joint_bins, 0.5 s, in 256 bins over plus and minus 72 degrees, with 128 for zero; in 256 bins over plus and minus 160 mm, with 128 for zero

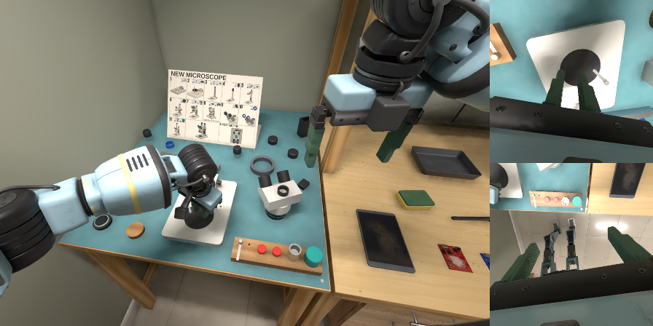R joints 107 42 -62 116 -75 115 -103, 386 -195 417, 0 0 -100, 0 -100 0, 110. L joints 86 16 -89 78 -116 84 26, 529 79 102, 12 9 -99, 61 78 15, 22. Torso joints 484. Base. Head -6 43. Camera 138 -8 651, 72 -7 -69, -10 -100 0

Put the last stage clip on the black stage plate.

128 128 128 128 128 128 128 255 131 124 120 134 124 127 104 52 128 128 128 128 128 128
